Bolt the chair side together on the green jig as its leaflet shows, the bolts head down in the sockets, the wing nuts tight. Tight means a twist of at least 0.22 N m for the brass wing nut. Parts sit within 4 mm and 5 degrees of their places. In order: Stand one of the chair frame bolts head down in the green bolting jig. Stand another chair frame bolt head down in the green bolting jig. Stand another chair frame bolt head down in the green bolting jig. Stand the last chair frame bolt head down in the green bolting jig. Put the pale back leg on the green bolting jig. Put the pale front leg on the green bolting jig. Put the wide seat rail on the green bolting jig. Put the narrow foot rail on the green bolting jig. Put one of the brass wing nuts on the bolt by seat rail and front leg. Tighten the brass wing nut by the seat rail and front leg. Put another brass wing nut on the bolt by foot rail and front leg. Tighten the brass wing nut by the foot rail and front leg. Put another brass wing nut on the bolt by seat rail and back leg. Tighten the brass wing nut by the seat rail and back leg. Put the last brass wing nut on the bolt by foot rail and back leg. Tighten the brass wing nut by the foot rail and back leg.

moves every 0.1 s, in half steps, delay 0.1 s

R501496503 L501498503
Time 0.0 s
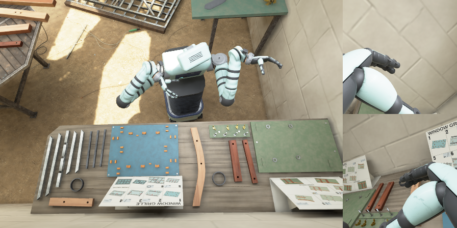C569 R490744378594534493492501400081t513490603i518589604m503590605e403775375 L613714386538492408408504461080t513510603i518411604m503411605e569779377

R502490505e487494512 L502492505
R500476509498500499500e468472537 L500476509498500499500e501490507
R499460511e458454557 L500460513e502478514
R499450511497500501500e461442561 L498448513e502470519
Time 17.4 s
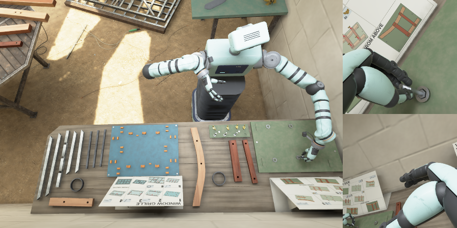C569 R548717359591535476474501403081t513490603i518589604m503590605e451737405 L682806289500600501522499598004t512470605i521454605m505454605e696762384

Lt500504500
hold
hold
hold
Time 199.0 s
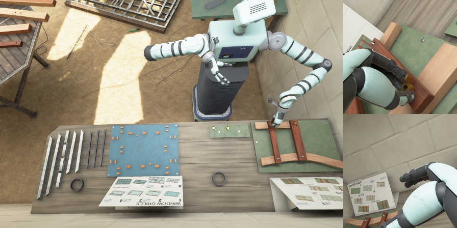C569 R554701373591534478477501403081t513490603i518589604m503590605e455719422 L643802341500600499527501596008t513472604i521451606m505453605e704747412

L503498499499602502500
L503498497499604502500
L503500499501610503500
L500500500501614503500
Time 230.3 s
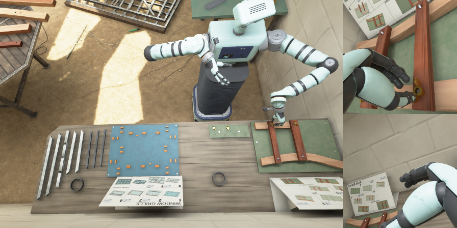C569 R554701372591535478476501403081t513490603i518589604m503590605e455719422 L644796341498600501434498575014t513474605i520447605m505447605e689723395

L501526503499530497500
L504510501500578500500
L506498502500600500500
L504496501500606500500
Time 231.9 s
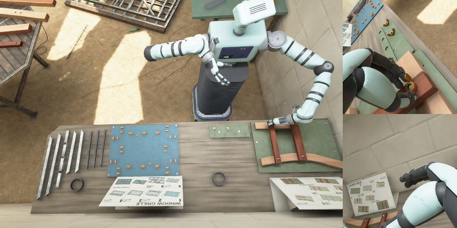C569 R554701372591535478476501403081t513490603i518589604m503590605e455719422 L643801340500600500600500498017t517476604i520445606m505447605e696740400

L496496505500574500500t490496499e443532458
L501498504501548498500t487495499i501507499
L503498505501522498500t486494498i501507498
Lt485493498i502508498
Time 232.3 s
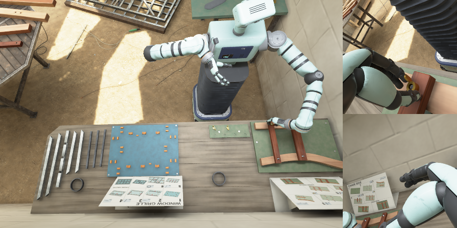C569 R554701372591534478476501403081t513490603i518589604m503590605e455719423 L642801340499600500584501446018t520477605i518445606m505447605e686745392

Lt484493498
Lt482492497
L504498506501488498500t480497497i503502498m500495501
L504498506501460498500t479498496i503501498m500495500
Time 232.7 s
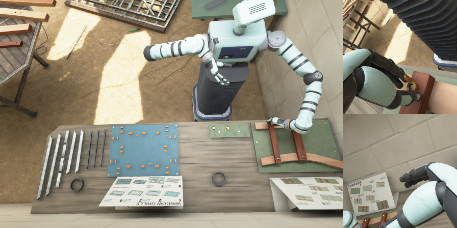C569 R554701372591534478476501403081t513490603i518589604m503590605e455719423 L642801340500600500584500446018t520477605i519446606m505447605e685745391

L506498506501440498500t478498495i503500497m500495500
L507496504500432500500i503500499
L501484504500448500500t483499496i502499499
L492460504500476500500t487500497i501499500
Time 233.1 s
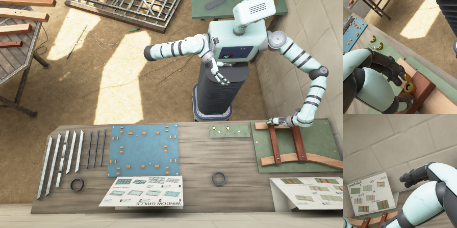C569 R554701373591535478477501403081t513490603i518589604m503590605e455719423 L643801340501600501599499488023t506478603i521444604m505441605e694745398

L469454517t494498498i501500500
L434468539500504500500t510502503i499498501
L413480551499506502500t514503504i498498501
L405490557499506502500t514503503
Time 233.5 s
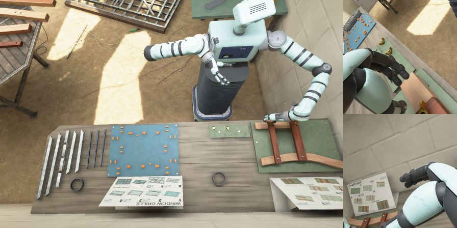C569 R554701372591534478477501403081t513490603i518589604m503590605e455719422 L633794345501600500600499491023t501478602i522442604m505441605e696741400

L404498559500506500500t508501501
L404502559500506500500
L406506559
L406508559501504503500e460504468
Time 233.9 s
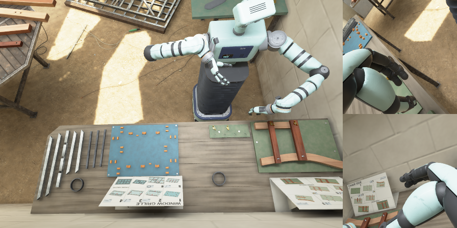C569 R554701372591535478477501403081t513490603i518589604m503590605e455719422 L612794357501600500599499487026t512480604i520442605m505441605e692741396

L404508559501506503500
L406512559499506502500
L407516557499506502500
L407518557500506500500
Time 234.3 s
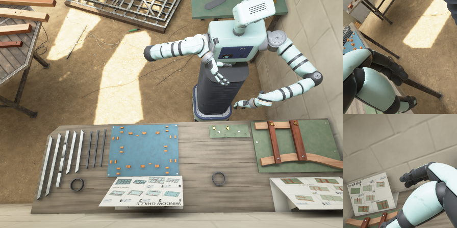C569 R554701372591534478477501403081t513490603i518589604m503590605e455719422 L590797370501600500599499483026t512480604i520442605m505441605e682742389

L409522558500504500500
L409526556499504502500
L430520544499504502500
L470508521
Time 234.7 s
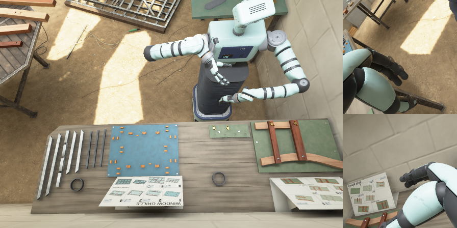C569 R554701372591534478476501403081t513490603i518589604m503590605e455719422 L570803381501600500598499479026t512480604i520442605m505441605e665746381

L496500505
hold
hold
hold
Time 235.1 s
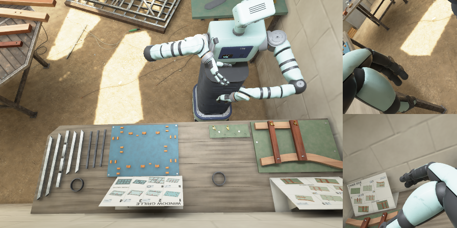C569 R554701372591534478477501403081t513490603i518589604m503590605e455719422 L568804382501600500598499479026t512480604i520442605m505441605e661747380

B501500500
B508501500
B520504500
B533506500
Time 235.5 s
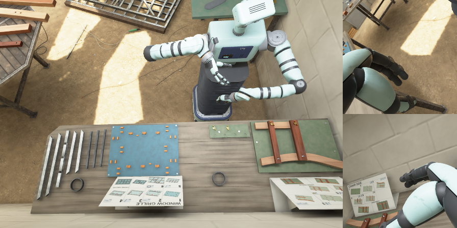C569 R553700372591534478476500403081t513490603i518589604m503590605e455719421 L568803381501600500598499479026t512480604i520442605m505441605e662747378

B544507500
B552509500
B554510500
B552509500
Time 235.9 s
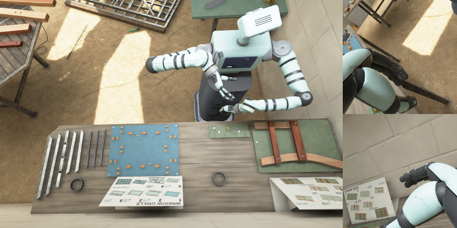C569 R558701349591534478476501403081t513490603i518589604m503590605e459719402 L572804359501600500598499479026t512480604i520442605m505441605e665748360

B547508500
B538506500
B525504500
B511502500
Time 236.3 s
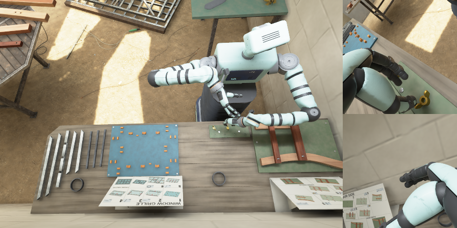C569 R562701330591535478476501403081t513490603i518589604m503590605e463719383 L575804340501600501598500479026t512480604i520442605m505441605e669747340

hold
hold
hold
hold
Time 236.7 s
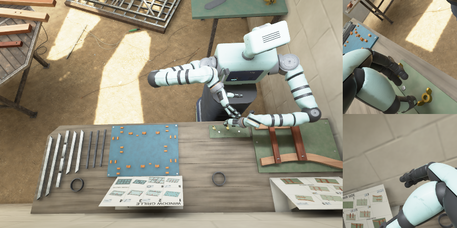C569 R561701331591534478476500403081t513490603i518589604m503590605e463718380 L575803340501600500598499479026t512480604i520442605m505441605e669747337

hold
hold
hold
hold
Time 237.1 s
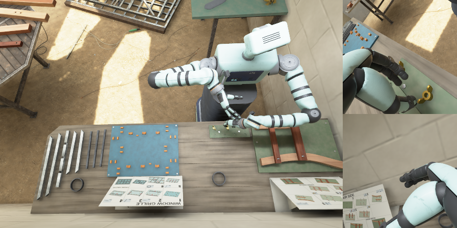C569 R562701329591534478477501403081t513490603i518589604m503590605e463719379 L576804339501600500598499479026t512480604i520442605m505441605e669748337

hold
E500502
E498516
E494544
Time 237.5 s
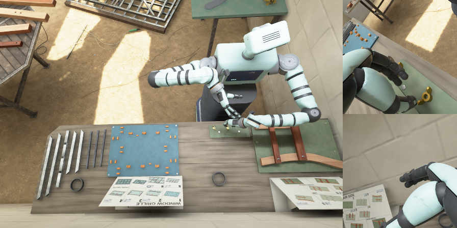C569 R561701330591534478476501403081t513490603i518589604m503590605e463719379 L576804339501600500598499479026t512480604i520442605m505441605e669747337

E490576
E487599
E486604
E488589
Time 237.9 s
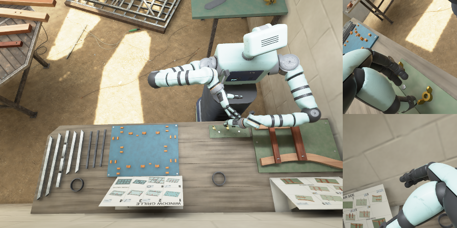C569 R561701329591534478476501403081t513490603i518589604m503590605e463719379 L576804339501600500598499479026t512480604i520442605m505441605e669747337

E492558
hold
hold
hold
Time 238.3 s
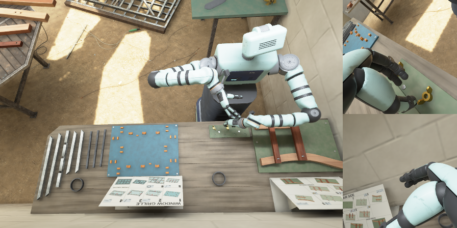C569 R561701329591534478476501403081t513490603i518589604m503590605e463719379 L576804339501600500598499479026t512480604i520442605m505441605e669747337

hold
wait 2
L504514501
L504530501500500502500
L504528501
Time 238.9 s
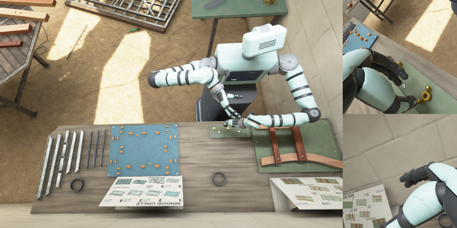C569 R561701330591534478476501403081t513490603i518589604m503590605e463719379 L576805339501600500598499479026t512480604i520442605m505441605e669748337

L504518501
hold
hold
hold
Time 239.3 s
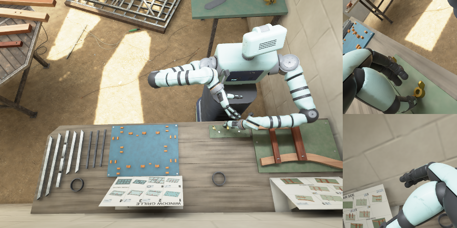C569 R561701329591534478476501403081t513490603i518589604m503590605e463719379 L576810339500600500598500479026t512480604i520442605m505441605e670752338

hold
hold
hold
L502496500
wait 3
L501512504
L498526508500502500500
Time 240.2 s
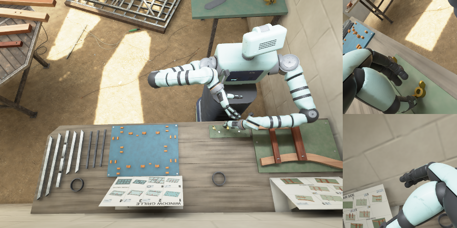C569 R561701329591534478476501403081t513490603i518589604m503590605e463719379 L576810339500600500598500479026t512480604i520442605m505441605e670752338

L499526506
L501520504
L501518502
L501516502
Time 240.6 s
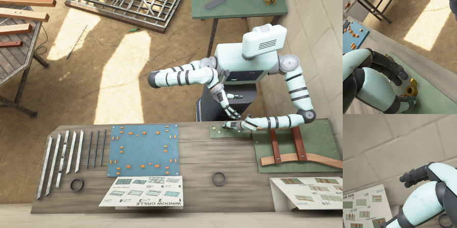C569 R561701329591534478476501403081t513490603i518589604m503590605e463719379 L575816340500600500598500478026t512480604i520442605m505441605e669756338

L501508502
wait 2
Lt501498500i500501500m500502500
Lt501496500i500503500m500505500
hold
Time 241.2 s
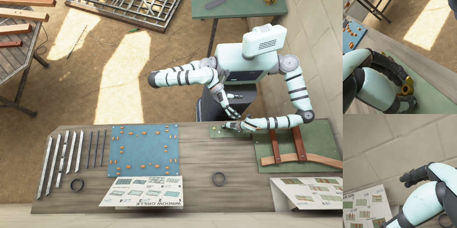C569 R561701329591534478476501403081t513490603i518589604m503590605e463719379 L575818340500600500598500478024t512479604i520442605m505442605e668758339

Lt500497500i500503500m500505500
Lt500497500i500503500m500505500
Li500503500m500505500
Lt500497500i500503500m500505500
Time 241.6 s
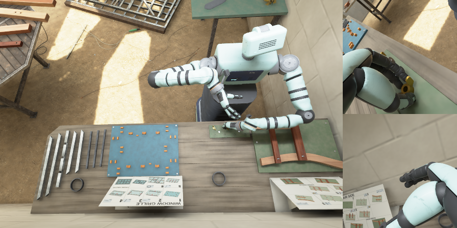C569 R561701329591534478476501403081t513490603i518589604m503590605e463719379 L575818340500600500598500478015t513475604i520446605m505448605e668758339

Lt500497500i500503500m500505500
Li500504500m500505500
Lt500502500m500500499
Li500504500m500499499
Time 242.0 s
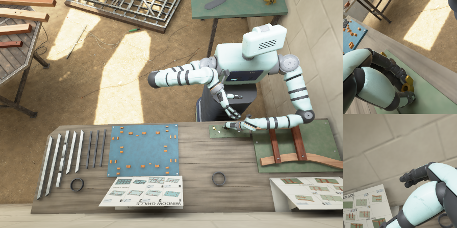C569 R561701329591534478476501403081t513490603i518589604m503590605e463719379 L575818340500600500598500478010t513474604i520449605m505452606e668758339

Li500504500
Li500504500
Lt500497500i499500500m500501500
Lt500495499i499500499
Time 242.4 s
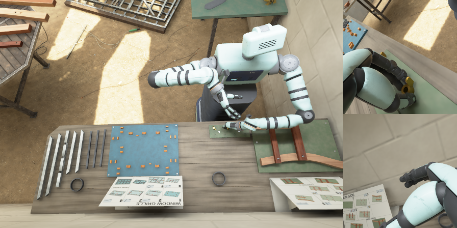C569 R561701329591534478476501403081t513490603i518589604m503590605e463719379 L575818340500600500598500478012t513476604i520453605m505451605e668758339

hold
Li500502499m500502499
hold
Lm500503499
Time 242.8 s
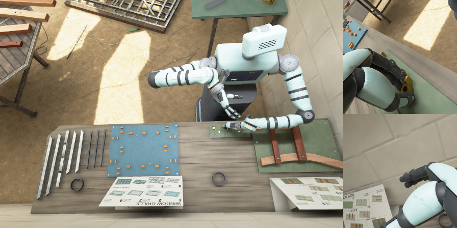C569 R561701329591534478476501403081t513490603i518589604m503590605e463719379 L575818340500600500598500478010t513474604i520452605m505451605e668758339

Lt500496499
L503488503
L504476501
L509454498
